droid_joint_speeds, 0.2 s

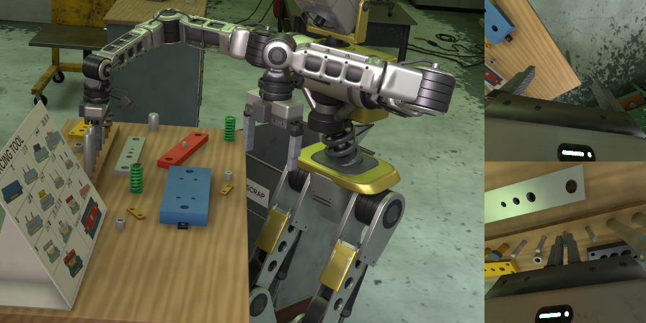R joints 99 76 -112 92 -88 76 -121, 416 -451 64, 0 0 -100, 69 72 0, 8. L joints 115 43 -97 96 -71 98 -127, 446 195 265, 0 0 -100, 0 100 0, 110. Torso joints 379. Base. Camera 1494 1148 833, -66 -65 -38, -72 69 7

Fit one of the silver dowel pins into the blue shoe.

[0.10, 0.04, 0.08, 0.04, 0.01, 0.18, 0.00, 1.00, 0.00, 0.00, 0.00, 0.00, 0.00, 0.00, 0.00, 0.00, 0.000, 0.000, 0.000, 0.00]
